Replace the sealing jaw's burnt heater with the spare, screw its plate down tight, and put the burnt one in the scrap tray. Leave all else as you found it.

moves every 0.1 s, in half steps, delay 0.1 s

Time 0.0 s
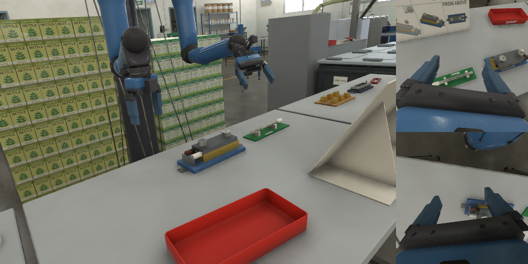C521 R453564450500600500554500584094e421529519 L550553495524559423403508476094e485529601

hold
R503500503499508499500
R510502507497522497500
R520504513497544494500 L493502496500508500500
R529504519495568490500 L481508491499518501500
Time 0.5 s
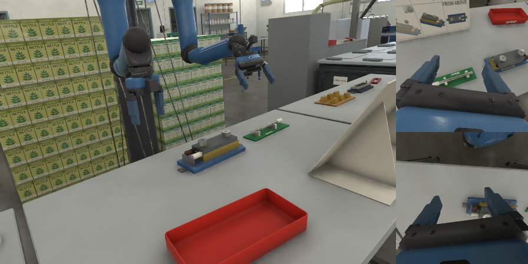C521 R455565451501600499564500577094e420529520 L550553495523559422403508477094e485529601

R536506522495582487500 L467518483500534503500
R538506524497586486500 L451528477500552503500
R538506524498588485500 L439532472502564504500
R538508524501588482500 L435534470502568504500
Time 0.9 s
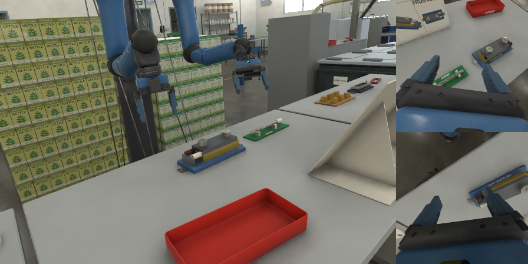C521 R462566456508599492597494525094e417528525 L541558491497559419400506508094e488529598

R539508522502588480500 L434534472502570504500
R541506524503588479500 L434534475502570504500
R538506524503584479500 L437534477502568504500
R536506522505582477500 L438534482504566504500
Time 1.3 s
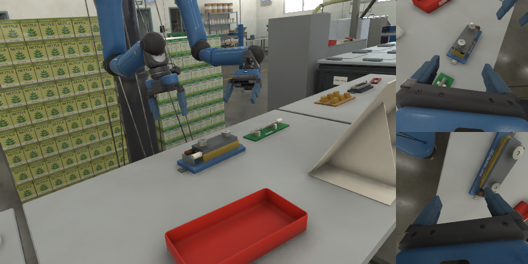C521 R471568461515598486590481460094e412527528 L527566484456559432418503557094e499525586

R529506519505568480500 L448526485504556504500
R520504513505548486500 L466516490503540503500
R512502508504528490500 L481508494500522500500
L493502499
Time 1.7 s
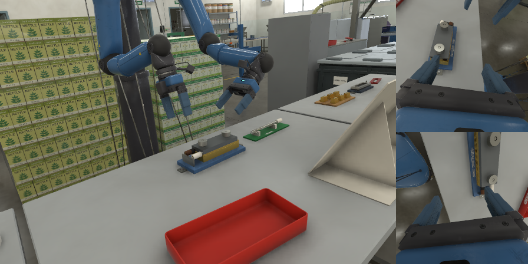C521 R477569464520596481560473425094e408527529 L517571481433558454444500583094e508518570

hold
hold
hold
B502500501
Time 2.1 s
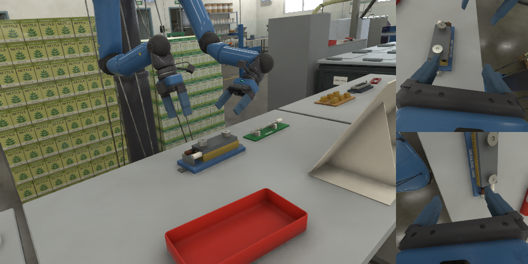C521 R477569465521596481558473423094e407526529 L517571481432559455445500584094e509517569

R500500500 B508498505
B516496510
L503502497501500501500 B523495515
B528495518
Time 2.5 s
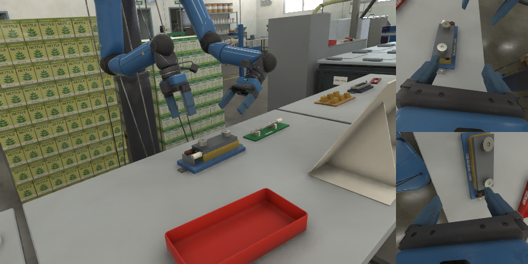C521 R482568463521596481560472425094e410526526 L521570480434559454443501582094e511517568

B532494520
B533493521
B532493521
B529494519
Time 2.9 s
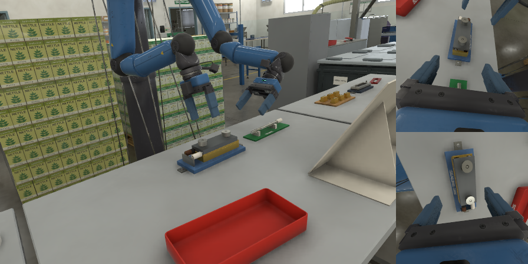C521 R500569455522596483564473429094e423526515 L538571475436559450438500579094e522517563

B524495516
B517497511
B509498506
hold
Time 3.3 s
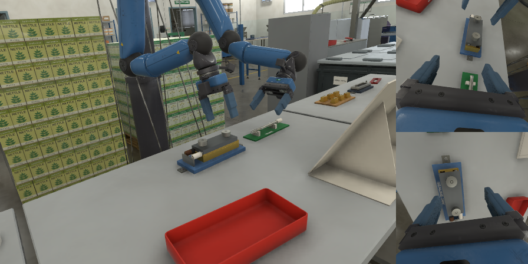C521 R512569451522596484567473431094e433526507 L549571473438559447435499576094e530517559

hold
hold
hold
hold
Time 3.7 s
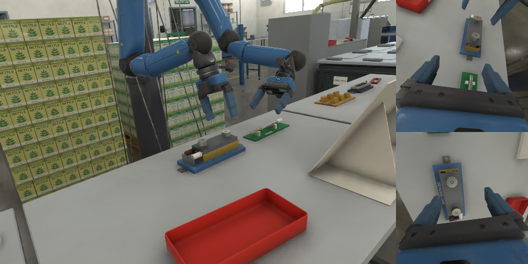C521 R511568452523596484567472432094e434526507 L548571473439559447435500576094e530517559

hold
R504504502506514500460
R504510507513532502460
R503516513519554507460
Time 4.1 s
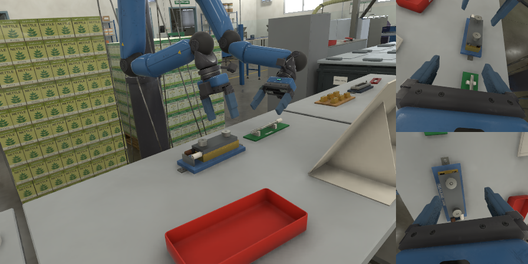C521 R512570452521597485562475426094e434527506 L549571473438559447435500576094e530517559

R504522515523572509500
R507524515523582512461
R510526515523582515500
R509534514516570513500
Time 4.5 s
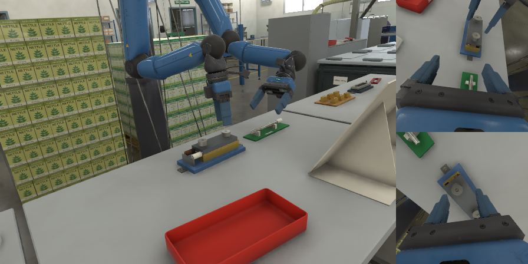C521 R513574455507600494514493401054e441528501 L549571473439559447435500576094e530517559

R506542510511552509500
R502542506505526506500
R500534503501508502500
R498522501
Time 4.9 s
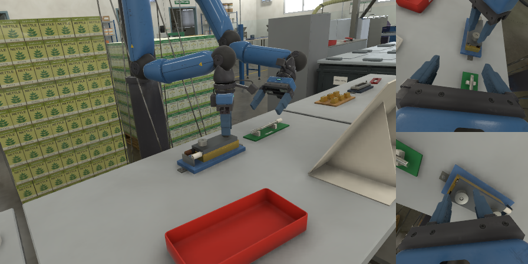C521 R515583457499600500483500402048e446529497 L549571473438559447435500576094e530517559

R498514501500500500472
hold
hold
hold
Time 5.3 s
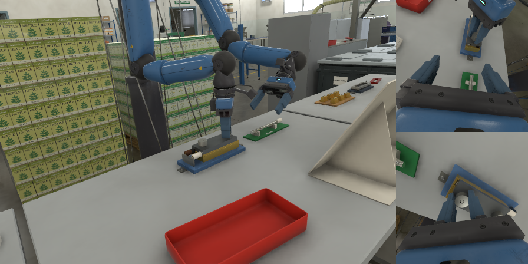C521 R514586457499600500482500402029e446529498 L549571473438559447435500576094e530517559

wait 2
R502500499500454500500
R502500499500408500500
R500500497500394500500
R500500497500392500500
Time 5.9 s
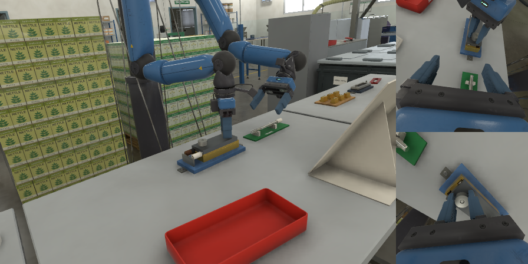C521 R514586458499600500516500401028e446529497 L549571473438559447435500576094e530517559

R502500496500392500500
R502500496502392499500
R502500496502392499500
R502500496500392500500
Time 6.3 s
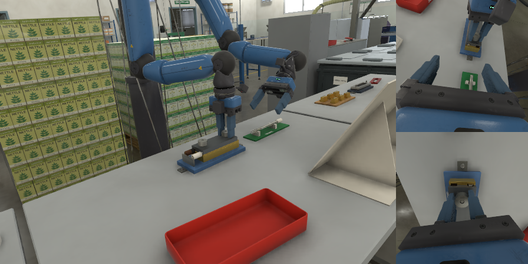C521 R514586458500600500583500444028e445529498 L549571473439559447435500576094e530517559

R503500495500392500500
R503500495500392500500
R503500495500392500500
R503500495500392500500
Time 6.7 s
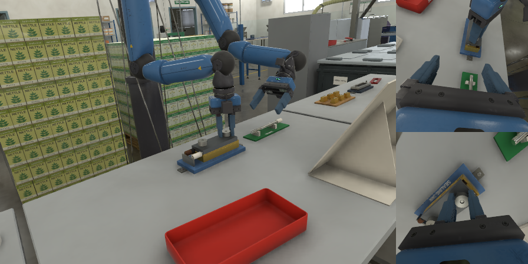C521 R514586458500600500598500522028e445529498 L549571473439559447435500576094e530517559

R503500495499392498500
R506500495499392498500
R506500495499392498500
R506500495499392498500
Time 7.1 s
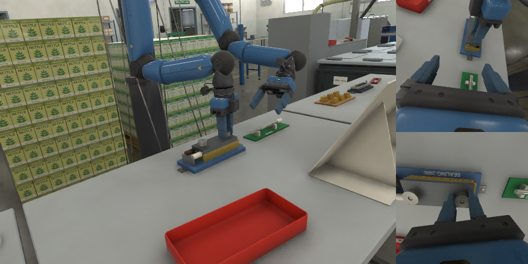C521 R514586458499600500551500586028e445529498 L549571473439559447435500576094e530517559

R506500495499392498500
R506500498500390500500
R506500498500390500500
R506500498502392499500
